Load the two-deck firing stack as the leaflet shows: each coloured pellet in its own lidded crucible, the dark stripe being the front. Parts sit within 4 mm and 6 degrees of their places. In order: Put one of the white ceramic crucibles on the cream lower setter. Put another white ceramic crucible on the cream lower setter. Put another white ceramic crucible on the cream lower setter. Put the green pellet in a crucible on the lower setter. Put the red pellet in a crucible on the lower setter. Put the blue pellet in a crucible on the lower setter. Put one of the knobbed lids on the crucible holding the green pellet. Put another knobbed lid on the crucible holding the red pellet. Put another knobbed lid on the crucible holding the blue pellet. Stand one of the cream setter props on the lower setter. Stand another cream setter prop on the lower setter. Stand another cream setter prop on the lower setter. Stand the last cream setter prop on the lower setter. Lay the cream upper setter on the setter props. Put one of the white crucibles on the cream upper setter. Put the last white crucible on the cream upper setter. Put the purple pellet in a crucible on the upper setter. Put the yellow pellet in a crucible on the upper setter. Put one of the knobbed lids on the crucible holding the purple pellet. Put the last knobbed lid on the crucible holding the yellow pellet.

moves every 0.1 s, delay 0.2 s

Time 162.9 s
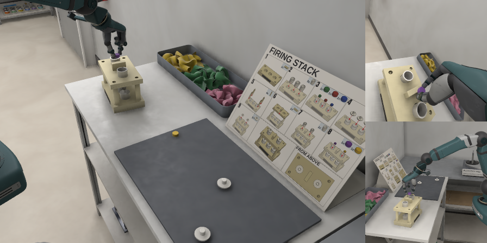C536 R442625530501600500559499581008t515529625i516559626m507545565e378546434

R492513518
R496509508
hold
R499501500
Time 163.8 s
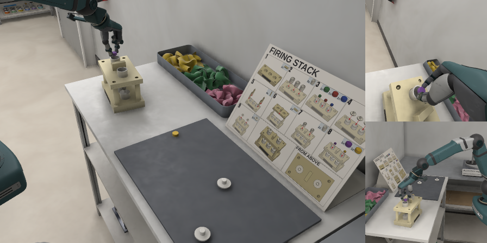C536 R438629541500600501553499585008t515529625i516559626m507545565e381549443

R501507501
R500503500
hold
hold
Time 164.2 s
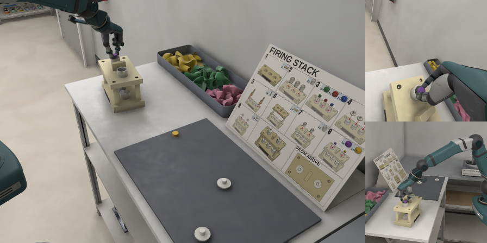C536 R438632541500600501553499585008t515529625i516559626m507545565e382550444

Rt500506498i501494498
Rt500502500i500498500
Rt500499500i500501500
Rt500497500i499503500
Rt500495500i499505500
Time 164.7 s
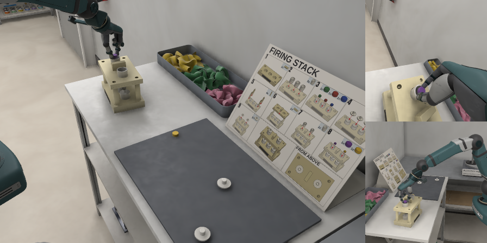C536 R438632541500600501553499585009t515528625i516559626m507545565e382550444

Rt500491499i499513499m500500502
Rt500496499i500510499m500497505
Rt500499500i500506500m500499504
Rt500502500i500501500
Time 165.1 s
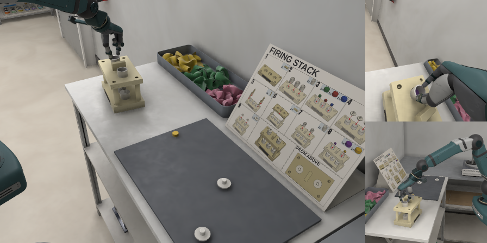C536 R438632541500600501553499585016t515523625i515564626m507545565e382550444

Rt500502500m500501505
R500498499m500500502
R502487497m500500502
R506476492500502500500m499500502
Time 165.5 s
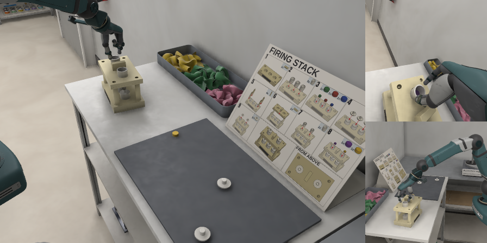C536 R438632541500600501553499585019t515523624i515571625m507544571e381549444

R516477479500505500500
R526486465500508500500
R532498458500510500500m500500502
R534508455500511500500
